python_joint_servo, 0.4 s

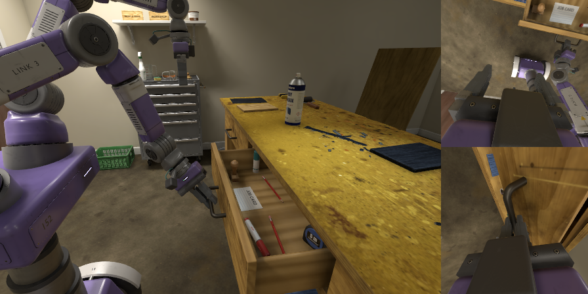R joints -48 75 -21 102 -96 32 46, 502 29 799, 61 -25 -75, 78 1 63, 12. L joints 6 15 -1 88 -20 76 -2, 444 315 1125, 0 0 -100, 0 -100 0, 94. Torso joints 232. Camera 452 -522 1216, 13 91 -39, 99 -15 -1
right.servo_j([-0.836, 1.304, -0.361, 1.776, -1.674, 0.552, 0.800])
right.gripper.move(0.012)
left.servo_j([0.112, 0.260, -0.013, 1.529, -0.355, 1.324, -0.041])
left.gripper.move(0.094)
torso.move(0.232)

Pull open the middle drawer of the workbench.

right.servo_j([-0.937, 1.225, -0.270, 2.041, -1.656, 0.574, 0.930])
right.gripper.move(0.000)
left.servo_j([0.112, 0.254, -0.013, 1.535, -0.355, 1.322, -0.041])
